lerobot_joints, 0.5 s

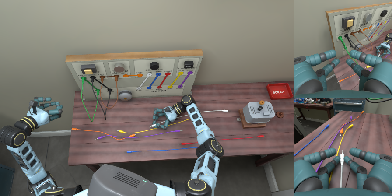R joints 45 31 -50 51 116 -93 -17, 473 -134 829, -33 85 -42, 93 37 0, 25, tips 19 -21 109, 19 21 110, -19 9 133, -19 -14 133. L joints 18 27 29 134 66 -96 79, 473 292 1139, 79 -45 -42, -50 -87 -1, 25, tips 19 20 109, 19 -21 109, -19 -17 131, -19 16 131. Torso joints 687. Base. Camera 30 -68 1996, 46 -3 -89, -6 -100 0
{"right_j1.pos": 44.7, "right_j2.pos": 30.5, "right_j3.pos": -49.8, "right_j4.pos": 51.0, "right_j5.pos": 116.4, "right_j6.pos": -92.9, "right_j7.pos": -17.1, "right_grip.pos": 22, "right_thumb_x.pos": 18.6, "right_thumb_y.pos": -20.6, "right_thumb_z.pos": 109.2, "right_index_x.pos": 18.6, "right_index_y.pos": 20.5, "right_index_z.pos": 109.5, "right_middle_x.pos": -18.6, "right_middle_y.pos": 9.0, "right_middle_z.pos": 132.8, "right_ring_x.pos": -18.6, "right_ring_y.pos": -14.2, "right_ring_z.pos": 133.4, "left_j1.pos": 18.0, "left_j2.pos": 27.2, "left_j3.pos": 29.1, "left_j4.pos": 133.6, "left_j5.pos": 65.8, "left_j6.pos": -96.2, "left_j7.pos": 79.3, "left_grip.pos": 23, "left_thumb_x.pos": 18.6, "left_thumb_y.pos": 20.4, "left_thumb_z.pos": 109.4, "left_index_x.pos": 18.6, "left_index_y.pos": -21.1, "left_index_z.pos": 109.4, "left_middle_x.pos": -18.6, "left_middle_y.pos": -17.1, "left_middle_z.pos": 131.2, "left_ring_x.pos": -18.6, "left_ring_y.pos": 16.4, "left_ring_z.pos": 130.6, "t1.pos": 687.4, "forward.pos": 0.0, "left.pos": 0.0, "turn_left.pos": 0.0}

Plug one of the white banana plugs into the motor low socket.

{"right_j1.pos": 38.8, "right_j2.pos": 39.4, "right_j3.pos": -47.2, "right_j4.pos": 69.2, "right_j5.pos": 119.6, "right_j6.pos": -81.1, "right_j7.pos": -6.1, "right_grip.pos": 23, "right_thumb_x.pos": 18.6, "right_thumb_y.pos": -21.0, "right_thumb_z.pos": 108.9, "right_index_x.pos": 18.6, "right_index_y.pos": 20.5, "right_index_z.pos": 109.7, "right_middle_x.pos": -18.6, "right_middle_y.pos": 1.5, "right_middle_z.pos": 129.5, "right_ring_x.pos": -18.6, "right_ring_y.pos": -4.3, "right_ring_z.pos": 130.3, "left_j1.pos": 17.9, "left_j2.pos": 27.1, "left_j3.pos": 29.3, "left_j4.pos": 133.8, "left_j5.pos": 65.9, "left_j6.pos": -96.3, "left_j7.pos": 79.4, "left_grip.pos": 23, "left_thumb_x.pos": 18.6, "left_thumb_y.pos": 19.9, "left_thumb_z.pos": 108.8, "left_index_x.pos": 18.6, "left_index_y.pos": -21.3, "left_index_z.pos": 109.5, "left_middle_x.pos": -18.6, "left_middle_y.pos": -17.5, "left_middle_z.pos": 130.8, "left_ring_x.pos": -18.6, "left_ring_y.pos": 16.4, "left_ring_z.pos": 130.7, "t1.pos": 687.6, "forward.pos": 0.0, "left.pos": 0.0, "turn_left.pos": 0.0}
